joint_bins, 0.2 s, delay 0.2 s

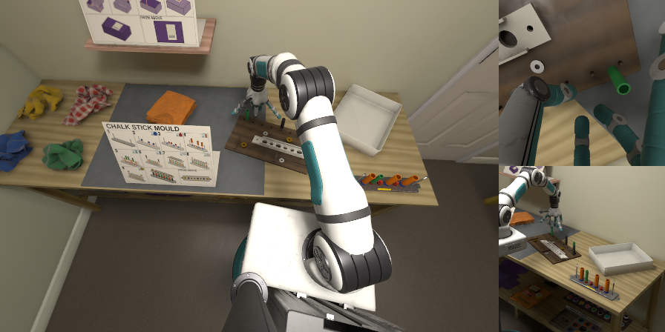R joints -26 63 62 0 56 21, 677 306 113, 0 -1 -100, 100 10 0, 29, tips 0 -23 146, 111 -36 131, 13 18 147, -13 19 146, -111 -36 131. Torso joints 770. Base. Head 12 64. Camera 4 202 895, 43 9 -90, 21 -98 0

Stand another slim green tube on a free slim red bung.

125 140 107 128 137 132 47 128 128 128 128 128 128 128 128 128 128 128 128 128 128 128 128 128 128 128 128 128
